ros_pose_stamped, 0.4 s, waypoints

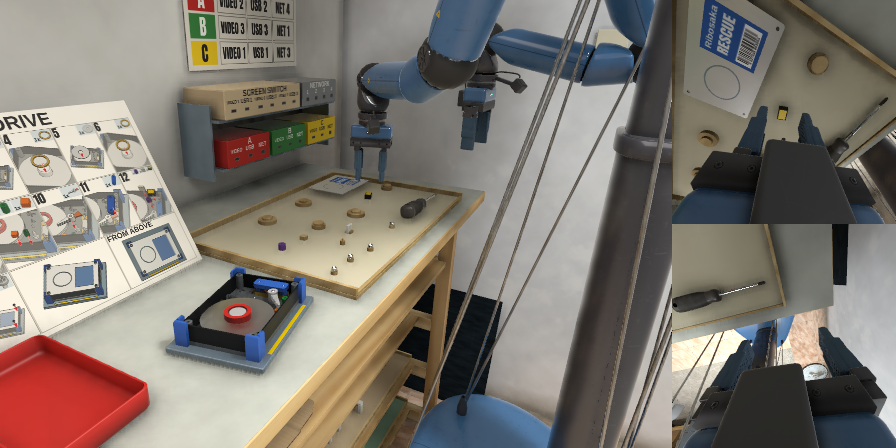R 220 -226 152, 0 0 -100, -6 -100 0, 94. L 436 -115 63, 0 0 -100, -96 -28 0, 46. Base. Camera -31 899 360, 45 -82 -36, -87 -49 2
right_pose: {position: {x: 0.2203, y: -0.2263, z: 0.1523}, orientation: {x: 1.000, y: -0.028, z: -0.001, w: 0.001}}
right_gripper: {position: 0.0940}
left_pose: {position: {x: 0.4361, y: -0.1154, z: 0.0625}, orientation: {x: -0.801, y: 0.598, z: 0.002, w: 0.000}}
left_gripper: {position: 0.0459}
base: {forward: 0.0000, left: 0.0000, turn_left: 0.000}

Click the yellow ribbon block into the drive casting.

right_pose: {position: {x: 0.2203, y: -0.2259, z: 0.1525}, orientation: {x: 1.000, y: -0.028, z: -0.001, w: 0.002}}
left_pose: {position: {x: 0.4359, y: -0.1109, z: 0.0279}, orientation: {x: -0.800, y: 0.599, z: 0.002, w: 0.000}}
left_gripper: {position: 0.0259}
base: {forward: 0.0002, left: -0.0001, turn_left: 0.000}
